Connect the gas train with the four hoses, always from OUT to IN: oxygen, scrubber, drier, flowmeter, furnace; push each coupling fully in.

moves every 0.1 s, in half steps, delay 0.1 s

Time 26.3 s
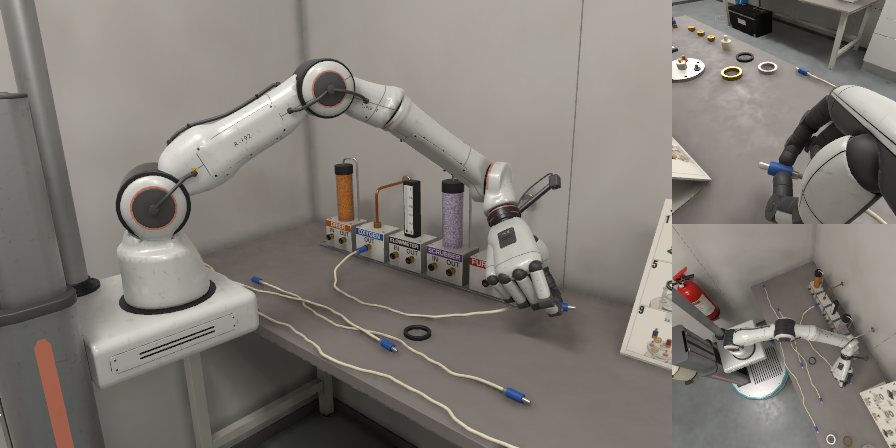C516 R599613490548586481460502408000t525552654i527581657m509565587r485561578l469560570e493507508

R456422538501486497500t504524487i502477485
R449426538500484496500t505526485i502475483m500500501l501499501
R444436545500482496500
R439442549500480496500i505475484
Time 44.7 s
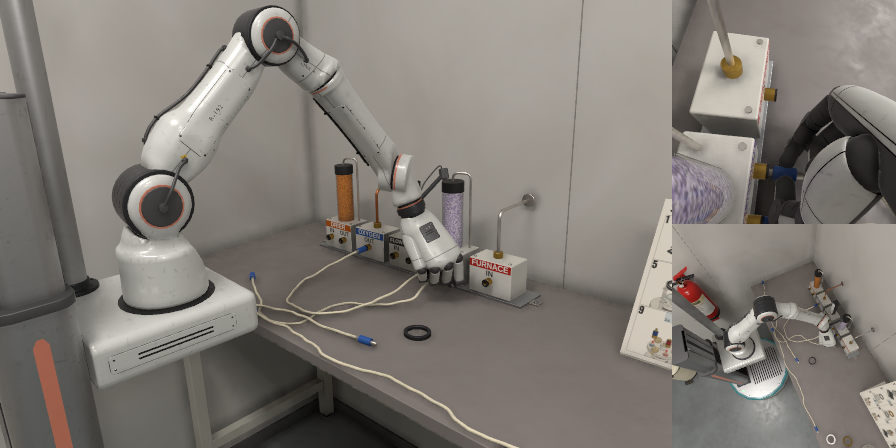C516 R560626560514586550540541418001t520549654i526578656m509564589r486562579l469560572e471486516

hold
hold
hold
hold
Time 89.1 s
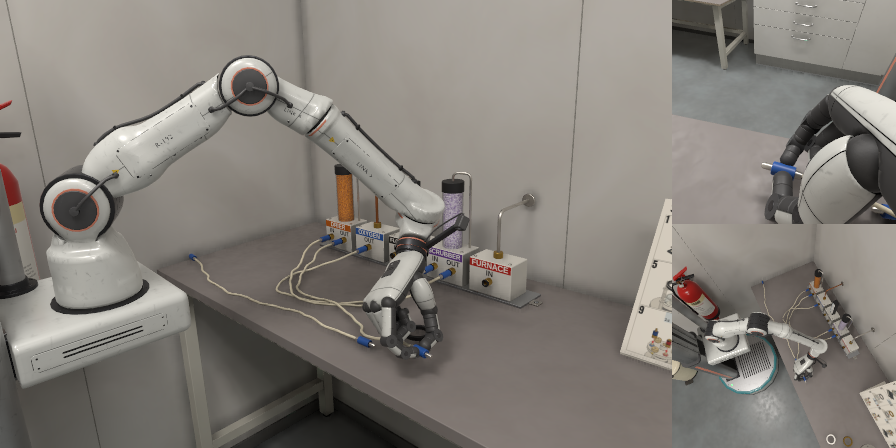C516 R532625474528588462421498438000t525552653i526581656m509563588r486560579l468560571e462506504

R478482591502464504500t503520490i503481489m500500501r499501500
R478484591502464504500t503522488i504479487
R478486591502462504500t504525487i505477486
R478488591503462503500
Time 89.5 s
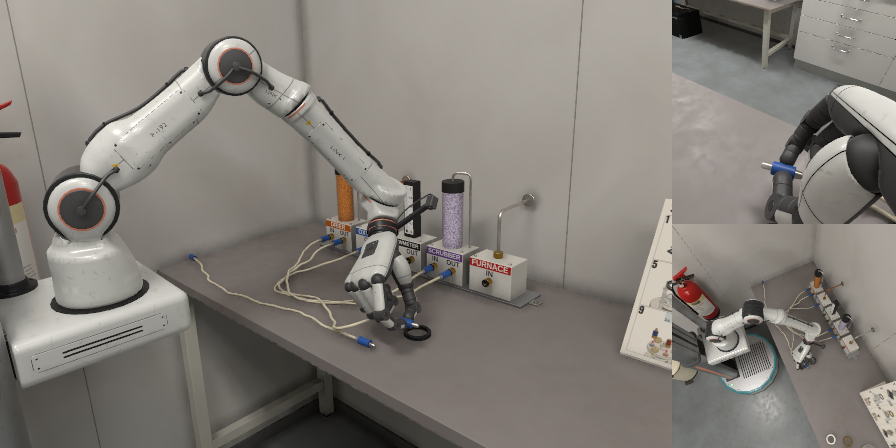C516 R529621495535589471442496419000t525552653i527581656m509564589r485561579l468560572e453497514

R479490590503462503500t504525486i504475485
R479490590505462502500t504525486
R479492590505462502500
R479494590505462502500
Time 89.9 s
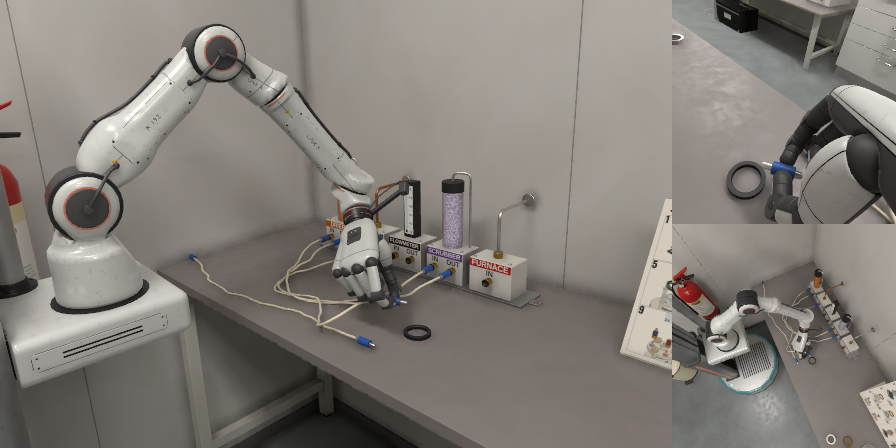C516 R525620516540590484468498405000t525553654i526581656m509564589r485561579l468560572e444492521

R482496591505462502500
R484498591507462501500
R484498591507462501500
R486500590507464501500
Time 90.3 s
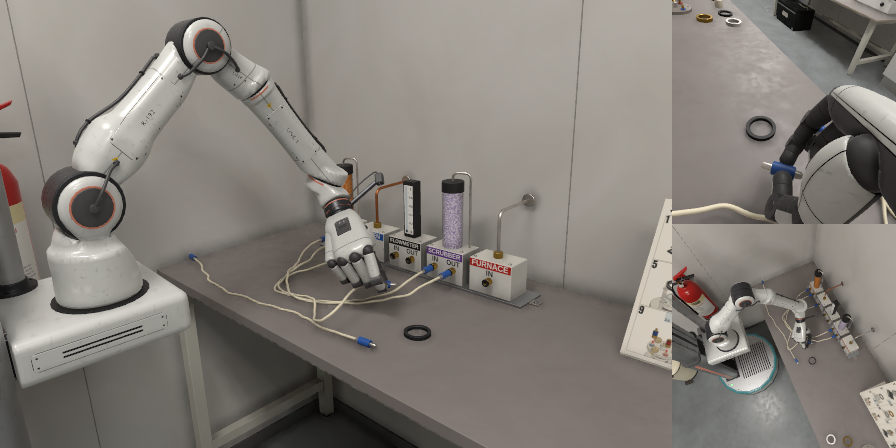C516 R522619537542591499496501400000t525553654i526581656m509564589r485561579l468560572e436488527

R487502589509464500500
R488502591509462500500
R491504587509462500500
R495508586510462502500
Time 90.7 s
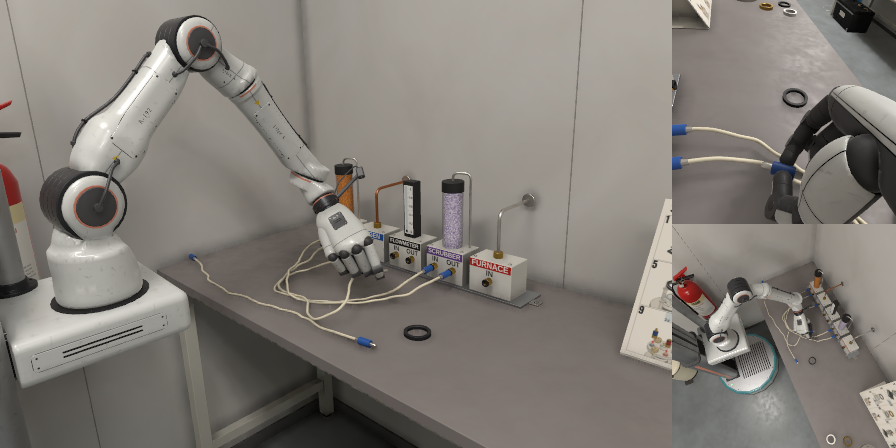C516 R519620558540591515524505403000t525553654i526581656m509564589r485561579l468560572e431486531

R498510584512462501500
R502512582512462501500
R508514576512464501500
R515514561510466502500
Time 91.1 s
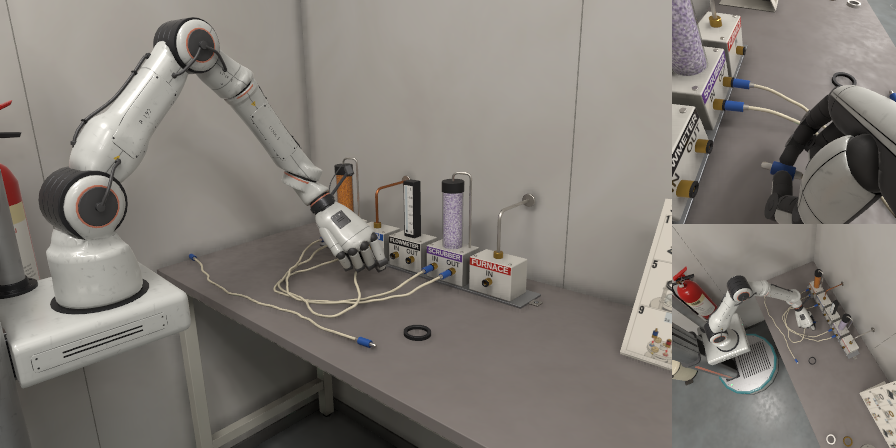C516 R519623578532589531550512414000t525553654i526581656m509564589r485561579l468560572e429487534

R521512547510470502500
R524510533508482503500
R525504522504492500500
R518500510
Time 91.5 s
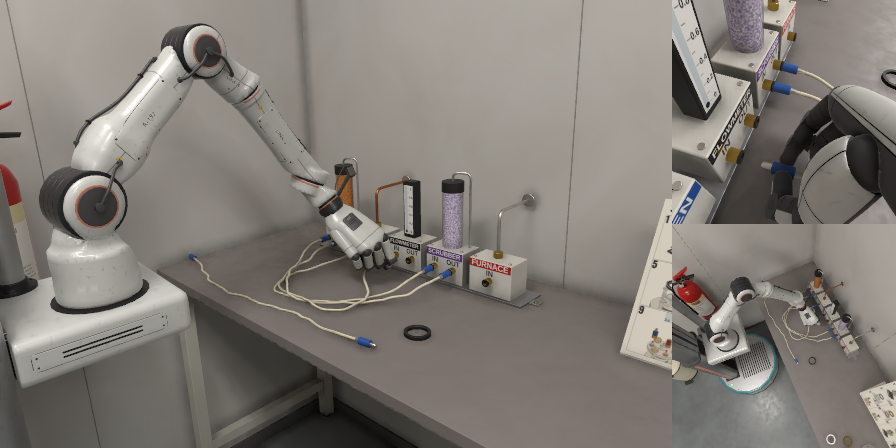C516 R523626589524588541564517425000t525553654i526581656m509564589r485561579l468560572e432490535

R506500499502500499500
R501498497t504524487i504477486
Rt503520490i503481489m500501499r500501499l500500499
Rt503516493i502484492m500501497r500502498l500501498
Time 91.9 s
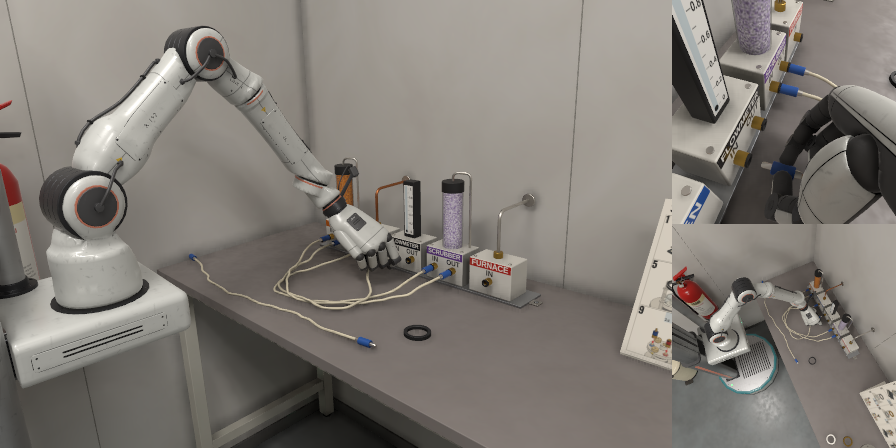C516 R525626590524588542565517426000t525553654i527581656m509564589r485561579l468560572e433491535

Rt502512495i500488494m500501498
Rr500500499l501500500
Ri502489494m500500502r500499501l501499501
hold
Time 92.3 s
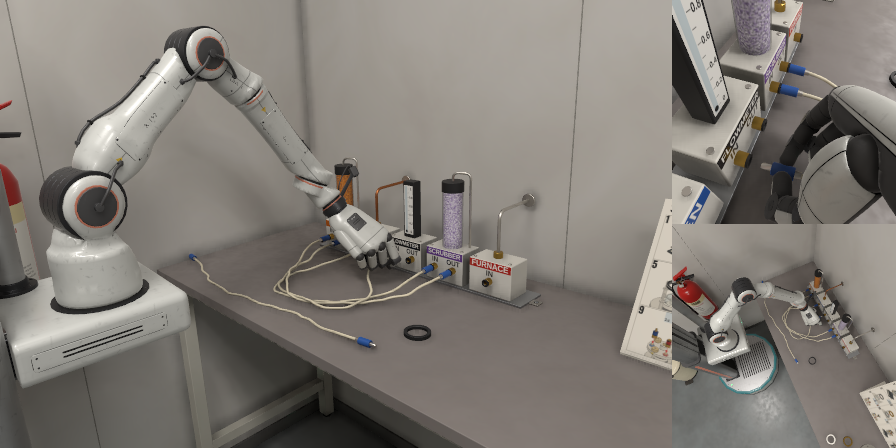C516 R525626590524588542565517426000t525552654i526581656m509565586r486562577l468561570e433491535

hold
hold
hold
R504496505500504500500
R508496512498506501500
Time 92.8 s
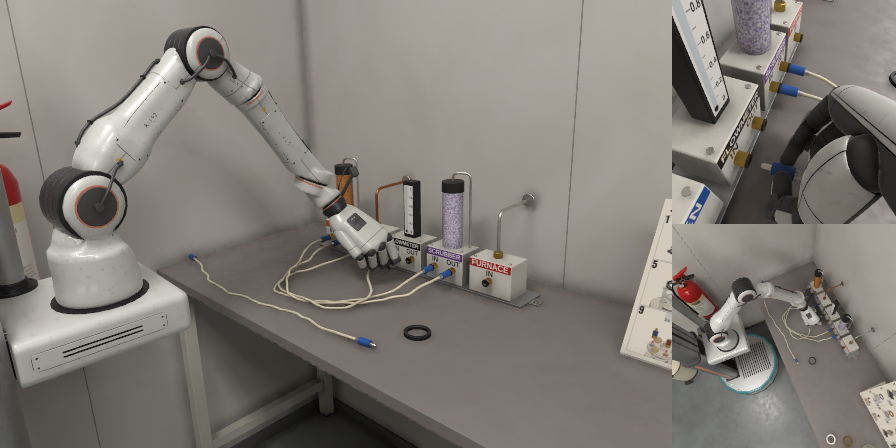C516 R525626590525588542565517426000t525552654i526581656m509565588r486561578l468560571e433491535

R511496515498504501500
R511498510500504500500
R510498508500506500500
R510498508500510500500
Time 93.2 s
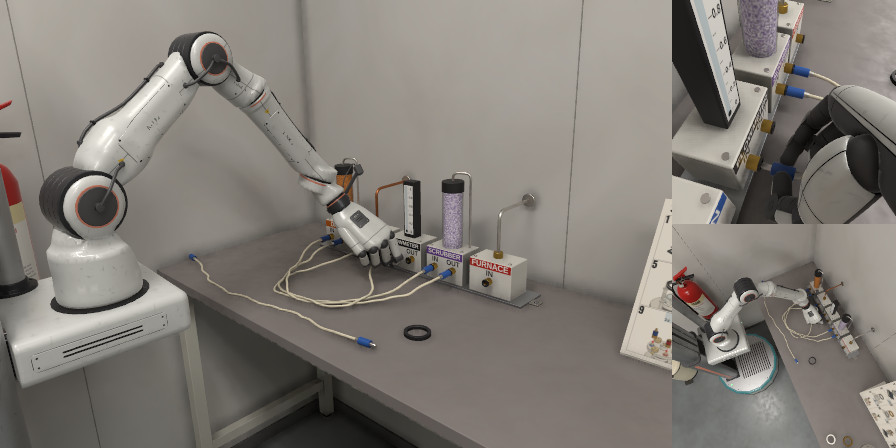C516 R528626593526588540562517423000t525552654i526581656m509565588r486561578l468560571e434493537

R511496510498516501500
R514498511497520503500t505515493i503486493m500499501r500500501l501500501
R515498513497520503500t506518491i503484491
R513498509499518503500t507521489i504481489
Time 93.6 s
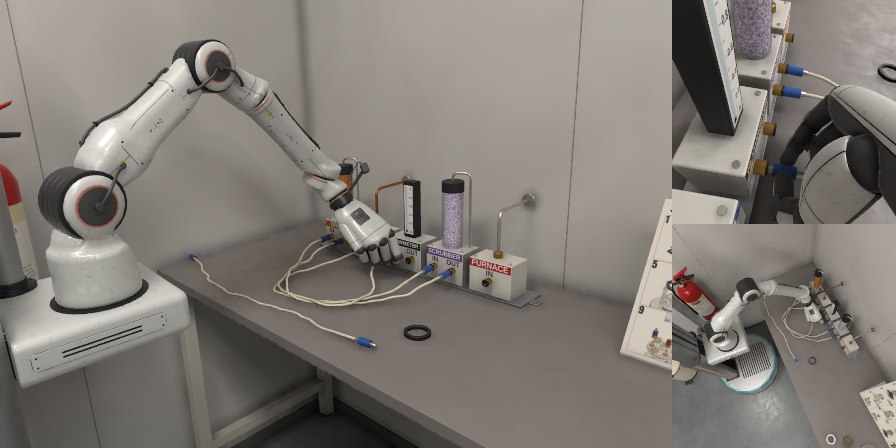C516 R529626594529589535551517416000t523552654i526581656m509564589r486561579l468560571e435497540

R513498509500510500500t505523488i505479488
Rt506525486i505477486
Rt506526485i505476485
hold
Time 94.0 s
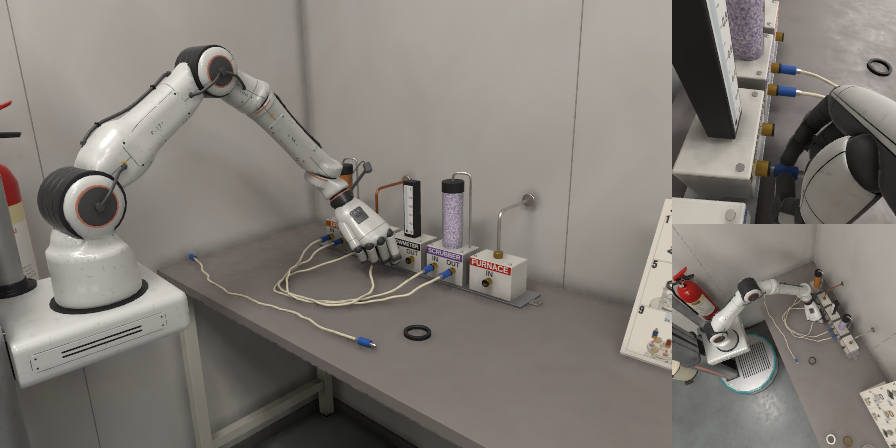C516 R529626595531589533546516413000t521552654i526581655m509564589r486561580l469560572e436500542

Rt507526486
hold
hold
R515498504504500505500
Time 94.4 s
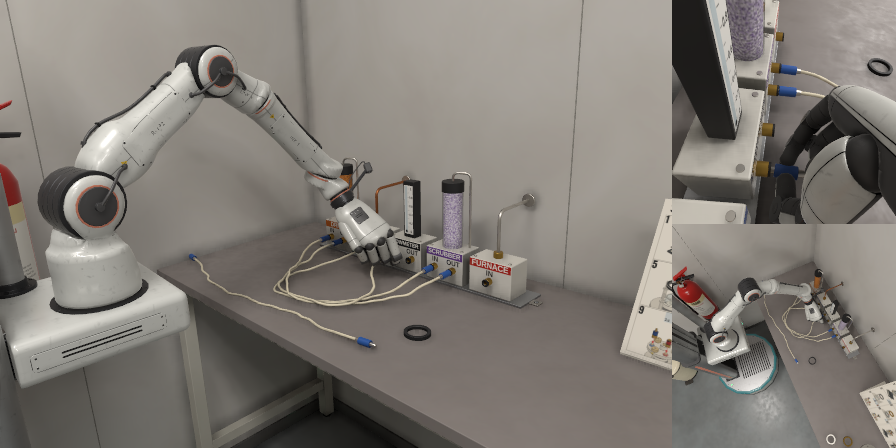C516 R530626594531589533546516413000t521552654i526581655m509564589r486561580l469560572e436500542

R520498504508500507500
R518498505507500506500
hold
R514498507
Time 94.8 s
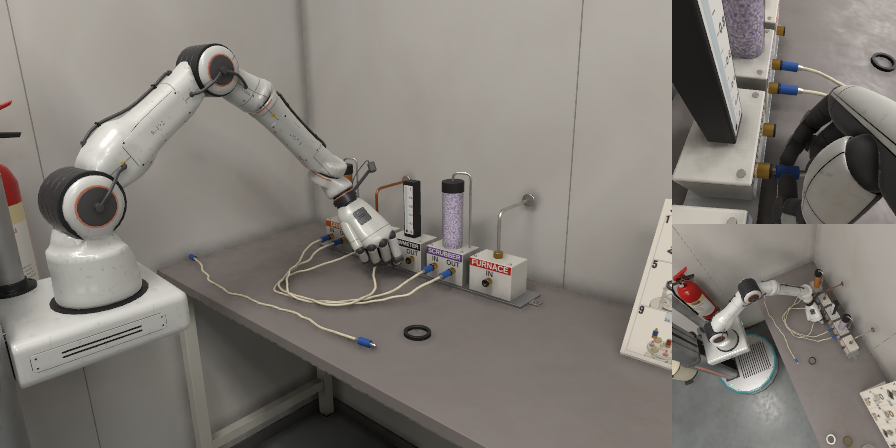C516 R530626594528589536545521413000t519552654i526581655m509564589r486561580l469560572e437499541

hold
hold
R515496509497502499500
R513496509495504498500
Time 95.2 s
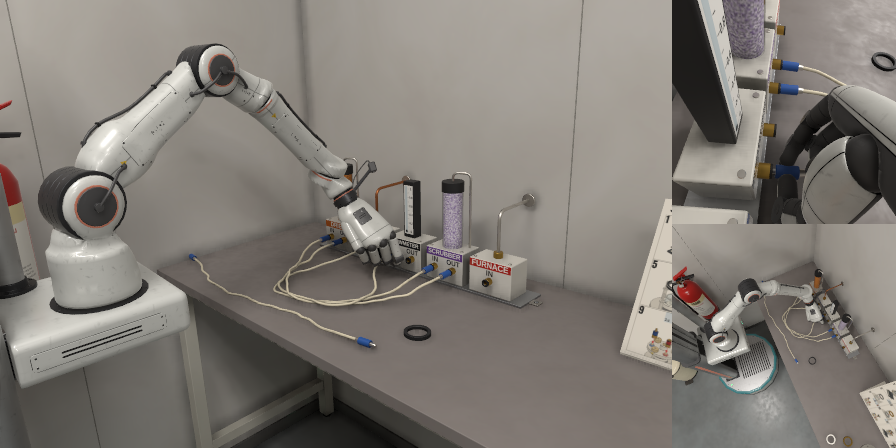C516 R531626595528589536545521413000t518552654i527581655m509564589r486561580l469560572e437499541

R510498507494504496500
R512498508496504495500
hold
hold
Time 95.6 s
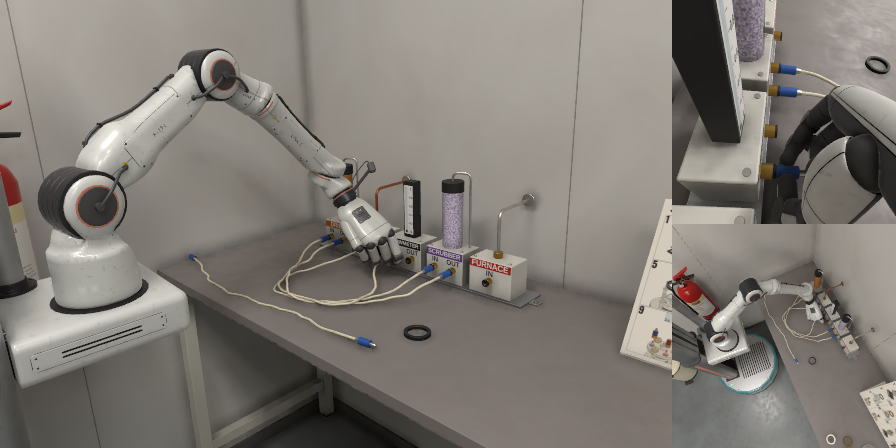C516 R531626595531590532542517411000t518552654i526581655m509564589r486561580l469560572e437501543

R513498505500500500500
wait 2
R510498502500494500500
R504498500501486497500
R500496496503484497500
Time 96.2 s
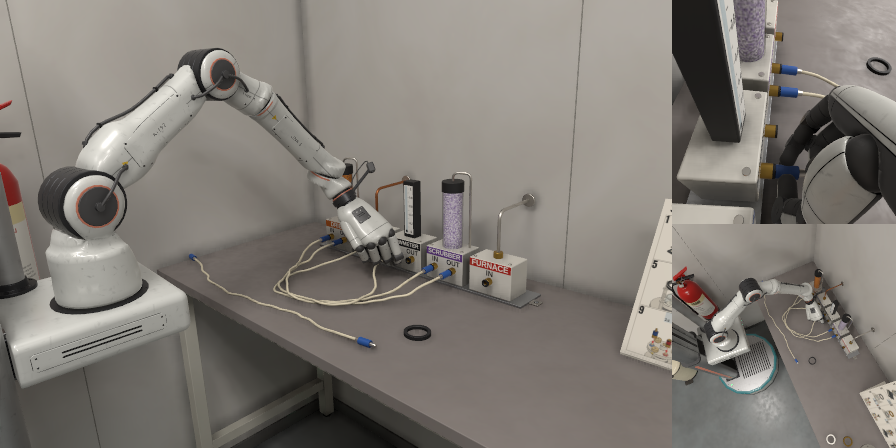C516 R531626595531589532545516412000t519552654i527581655m509564589r486561580l469560572e437501543

R498496495502486499500
R498496495502490499500
hold
hold
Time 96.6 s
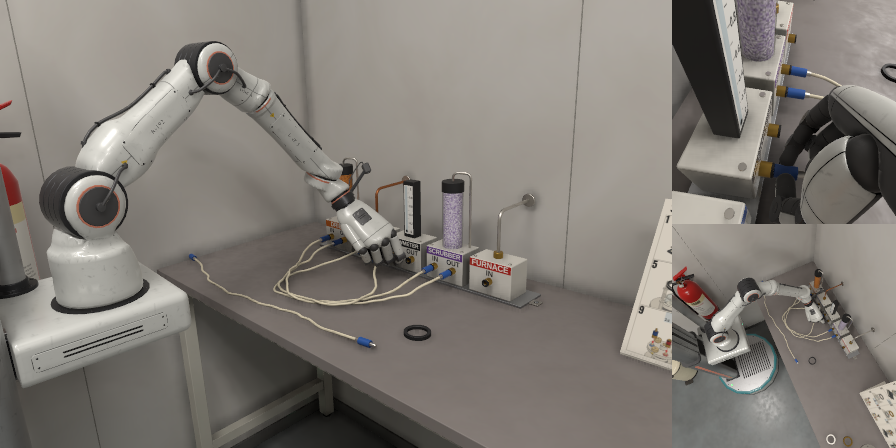C516 R531626595529589536553517417000t521552654i527580655m509564589r486561580l469560572e436498540

R497496497t505520490i503481490
R496496495t502507497i501493497
Rt500499500i500500499
Rt500499500i500501500
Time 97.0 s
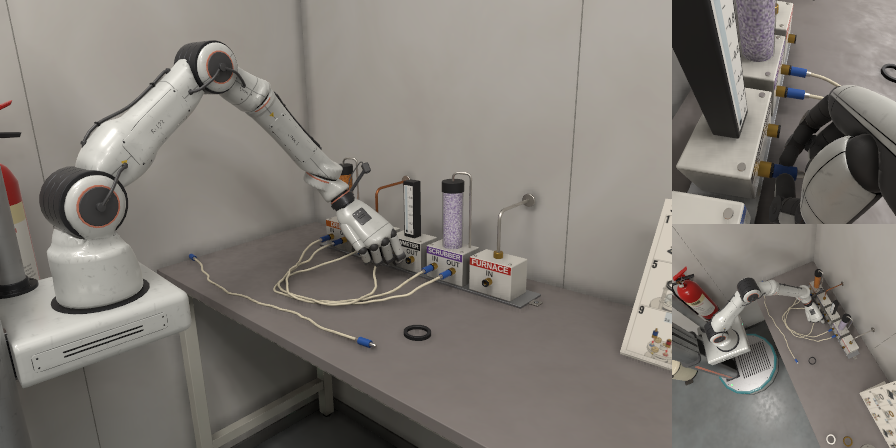C516 R530626595529589536553517417000t521551655i527581656m509564589r486561580l469560572e436497540

Rt500498499i500502499
R496496495t500498499i500502499
R496480491t500495500i499505500m500499502r500499502l500499502
R495462489t501498500i499503500m500499506
R480458494501494506500t502494500i498506501m500499508r500497508l501496504
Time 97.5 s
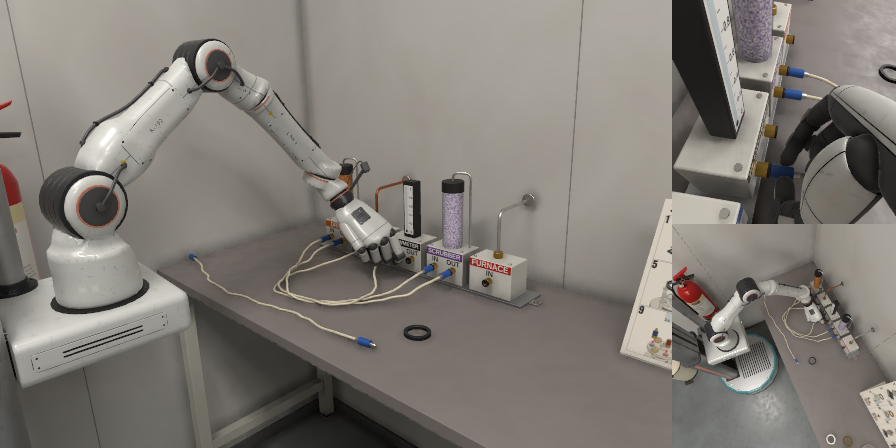C516 R530624594529588536553517417005t521548654i526585655m509564590r486561580l468560572e435496539

R459466501502484510500t503496500m500500509r500499506l501498504
R439476510503476512500m500500508r500499506l501498508
R421482516505470515500m500500503r500501505l501499506
R415486521507466515500m500500503r500500503l501499505
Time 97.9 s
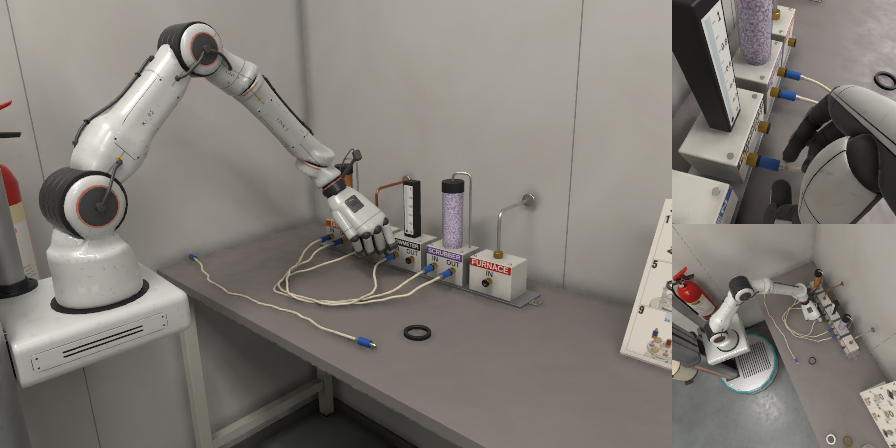C516 R521617595520589540560521423012t523543654i525591656m509562600r486559587l469556578e430488534

R413490522507466515500m500500503r500500503
R411494522507466515500r500499502l501500502
R410494523508464512500m500500503
R407496522509464509500r500499501
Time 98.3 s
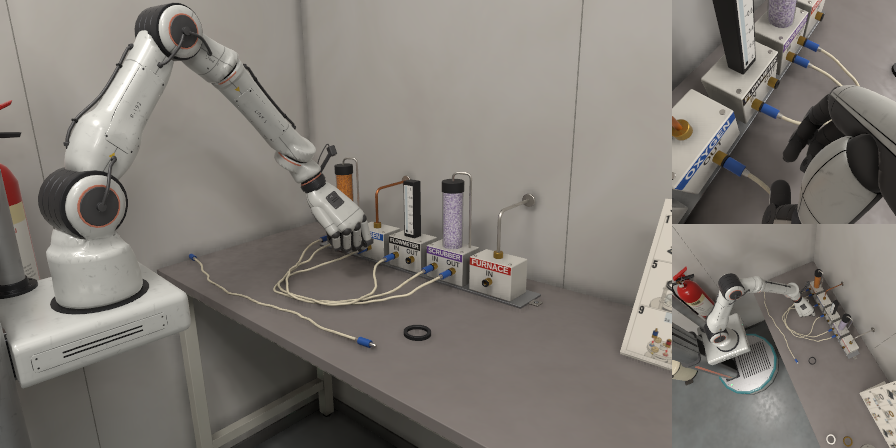C516 R501615600501588547575531441013t524542654i525591656m509562604r486559592l470555583e422480529

R407496522509464509500r500499501l500500501
R405498523508462507500r500499501
R408500524509464505500
R406502525511464504500
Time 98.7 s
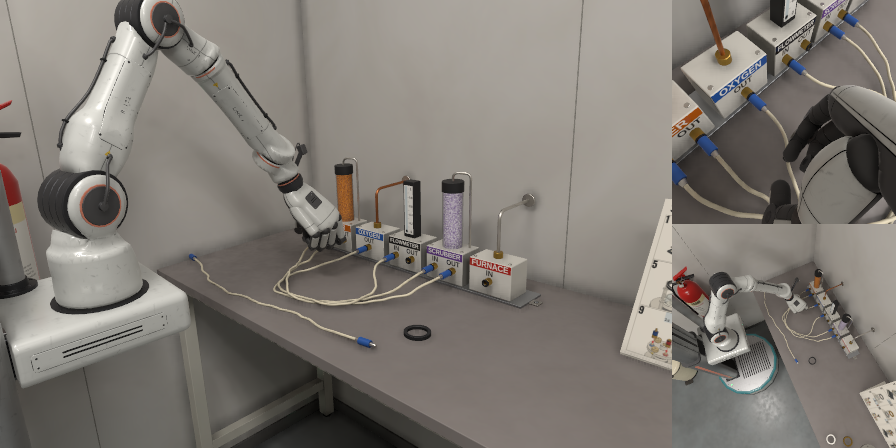C516 R480614606483585549586537465013t524542654i525591656m509562605r486557593l470555585e415475525

R401502525510462502500
R403500524509464500500
R404504526509464500500
R404506526510464498500
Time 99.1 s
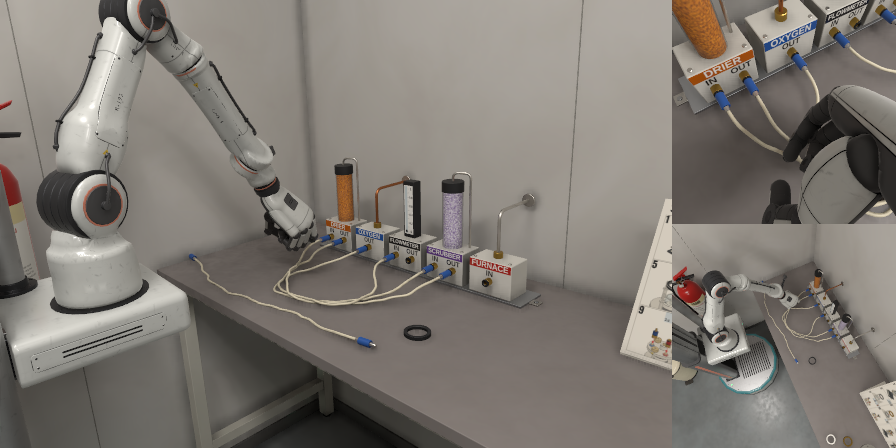C516 R459614613470582548592539491013t524542654i525591656m509562605r486557593l470555585e410472523

R404506526511464495500
R400506526510464493500
R401508525509466491500
R401510525511466491500
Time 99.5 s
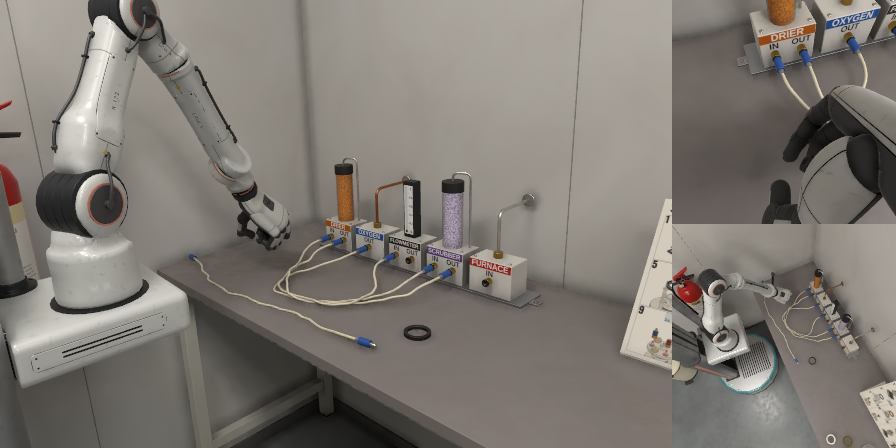C516 R439615618461581544592535518013t524542654i525591656m509562605r486557593l470555585e405471524

R404512526512466488500
R406512525511468486500
R410510525509468485500
R411510522509468485500
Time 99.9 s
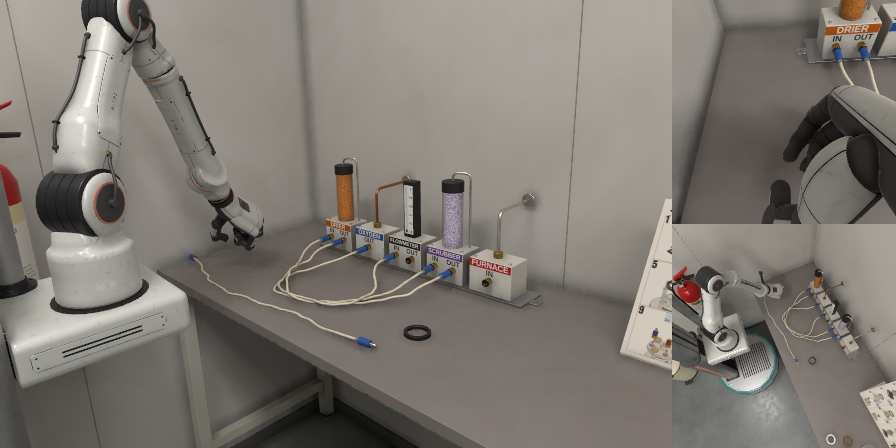C516 R419617624458582540587524542013t524542654i525591656m509562605r486557593l470555585e400472528

R418510522510470484500
R423514519510472482500
R429516519509472481500
R447514513509478485500
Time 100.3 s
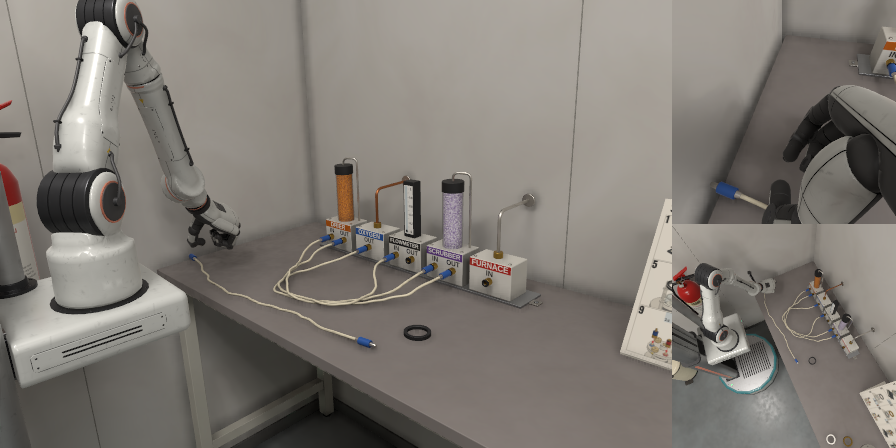C516 R402620629462585535578509562013t524542654i525591656m509562605r486557593l470555585e395474533

R464512508506484489500
R482506504
R494502501
hold
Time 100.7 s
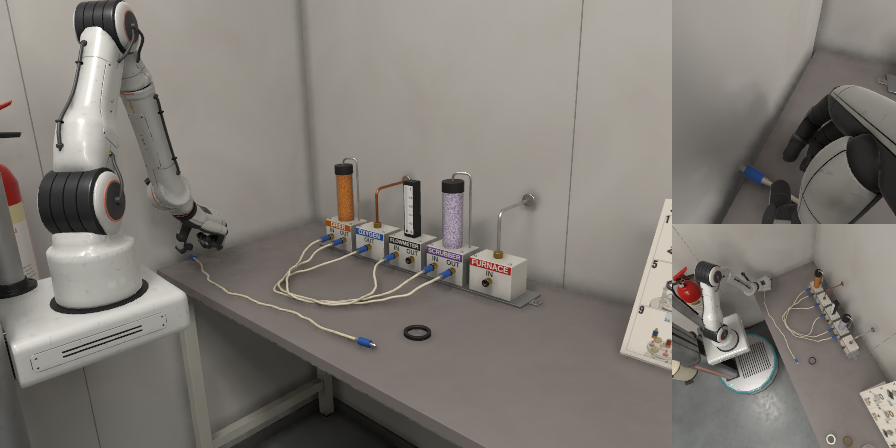C516 R393623632466588534570500571013t524542654i525591656m509562605r486557593l470555585e391477537

hold
R492504512
R483514525
R478524530500502500500
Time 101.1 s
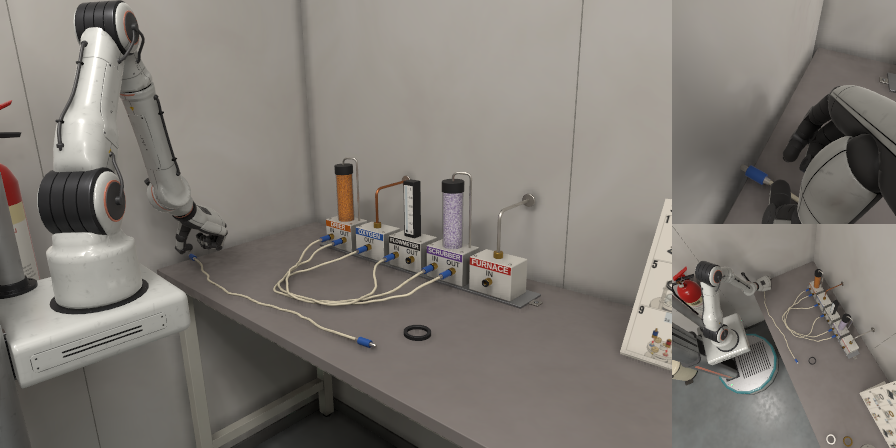C516 R393623633465587534570500571013t524542654i525591656m509562605r486557593l470555585e391477538

R479528527500504500500t500502500i500498500
R487532519502504499500t501503499i501497499m500500499r500500499l500500499
R493532510t500502500i500498500m499500500r500500501l501500500
R496530502t501503499i501496499m500500499r500500499l500500499
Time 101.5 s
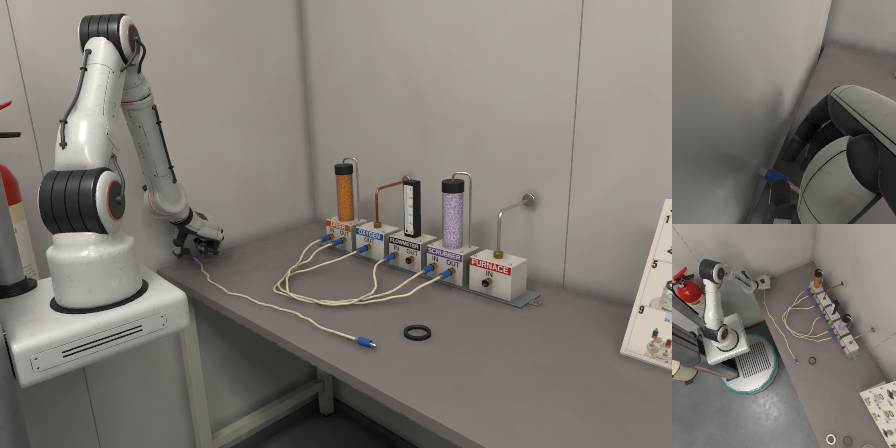C516 R389630639466588534571500570010t524544654i525590656m509562605r486557593l470555585e389483546

R499522498500502500500t500500501i500500501m500500501r500500501l501500500
R501512497
Rm500500501
Rt499498501i499502501
